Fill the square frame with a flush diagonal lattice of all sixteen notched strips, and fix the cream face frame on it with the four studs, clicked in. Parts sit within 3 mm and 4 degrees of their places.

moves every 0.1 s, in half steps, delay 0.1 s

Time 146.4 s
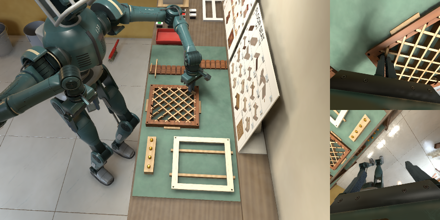C552 R425722412500600500445500417110e356692396 L530791508500600499425499434005e507727580

L500508500
L500506500
L500504500
hold
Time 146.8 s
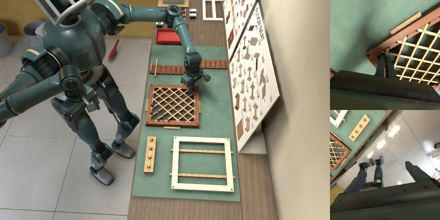C552 R425722412500600500445500417110e356692396 L530792508500600499425499434005e507727580

hold
hold
L500500500500500500510
L500500500500500500509
hold
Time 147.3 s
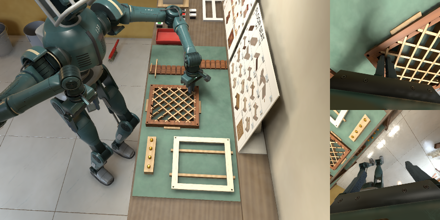C552 R425722412500600500445500417110e356692396 L530793508500600499425499434010e507728579

hold
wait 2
L500492500
L500482500
L500470500
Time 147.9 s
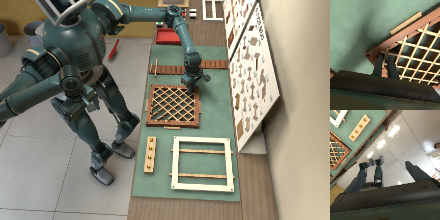C552 R425722412500600500445500417110e356692396 L530792508500600499425499434014e507727580

L500464500
L500468500
L500480500
L500492500
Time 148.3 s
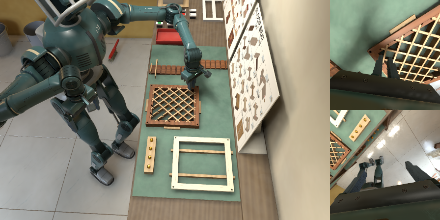C552 R425722412500600500445500417110e356692396 L530785508500600499425499434014e507725580

hold
L500500500
hold
B500499501
B501496508
B504489521
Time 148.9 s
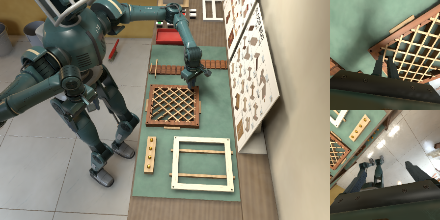C552 R425721412500600500445500416110e356692396 L530784508500600499425499433014e507724580

B507482535
B510476548
B512471557
B513468562
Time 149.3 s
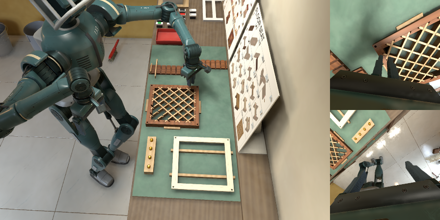C552 R434722408500600500453500412110e367692386 L529784515500600499432499427014e500724584

B513468562
B513470560
B511474553
B509478543
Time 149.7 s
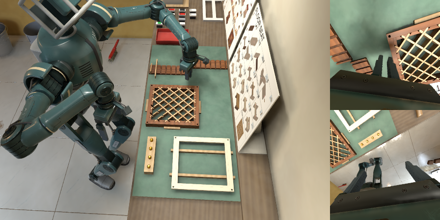C552 R452722404500600500470500405110e391691369 L526784526500600499447499415014e485724589

B506485530
B503492516
hold
hold
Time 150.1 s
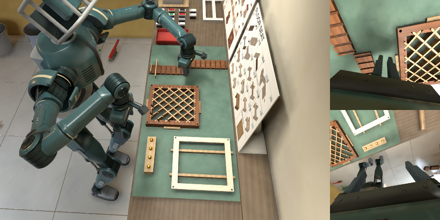C552 R462722403500600500480500402110e405691363 L524784531500600499455499411014e477724590

hold
hold
L500500500500500500504
L495500503500504500500
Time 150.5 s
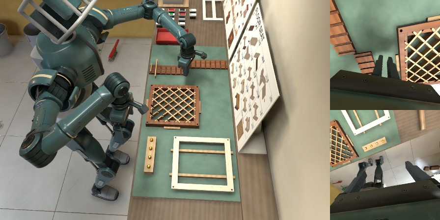C552 R462722403500600500480500402110e404692363 L524784531500600499455499411014e477724590

L489502507500508500500
L482504511500516500500
L475504515500522500500
L466504519500528500500
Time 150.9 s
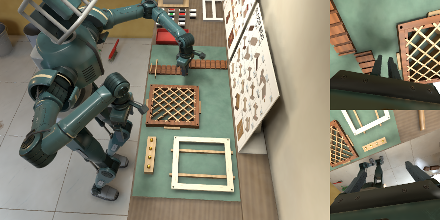C552 R462722403500600500480500402110e404692363 L522785533500600499449499414018e475724592

L458506523500532500500
L457506525500534500500
L457506525500536500500
L456506523500536502500
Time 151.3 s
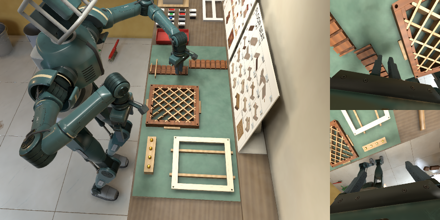C552 R462722403500600500480500402110e404692363 L514786537501600499431500427018e470724599

L456506523500536502500
L457506525500536500500
L457506525500536500500
L457506525500536500500
